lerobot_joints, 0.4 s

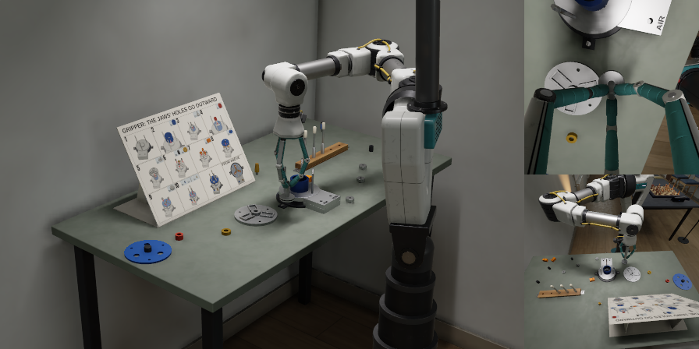R joints 97 70 -94 123 -90 88 93, 397 -252 110, 0 1 -100, -77 64 0, 7, tips 0 -10 199, 9 5 199, -9 5 200. Torso joints 300. Base. Camera -204 1749 1043, 29 -87 -40, -95 -32 1
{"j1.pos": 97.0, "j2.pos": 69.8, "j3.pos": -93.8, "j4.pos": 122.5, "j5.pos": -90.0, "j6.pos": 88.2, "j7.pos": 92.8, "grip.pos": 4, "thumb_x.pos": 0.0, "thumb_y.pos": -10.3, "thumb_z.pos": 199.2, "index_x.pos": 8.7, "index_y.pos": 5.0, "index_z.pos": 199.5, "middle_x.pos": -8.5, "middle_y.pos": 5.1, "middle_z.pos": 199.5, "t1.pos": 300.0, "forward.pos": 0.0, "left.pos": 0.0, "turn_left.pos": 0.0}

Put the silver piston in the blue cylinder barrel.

{"j1.pos": 97.9, "j2.pos": 82.9, "j3.pos": -90.5, "j4.pos": 116.3, "j5.pos": -88.6, "j6.pos": 92.6, "j7.pos": 73.5, "grip.pos": 0, "thumb_x.pos": 0.0, "thumb_y.pos": -2.6, "thumb_z.pos": 197.0, "index_x.pos": -1.6, "index_y.pos": -0.6, "index_z.pos": 195.5, "middle_x.pos": 0.8, "middle_y.pos": -0.4, "middle_z.pos": 195.6, "t1.pos": 300.0, "forward.pos": 0.0, "left.pos": 0.0, "turn_left.pos": 0.0}
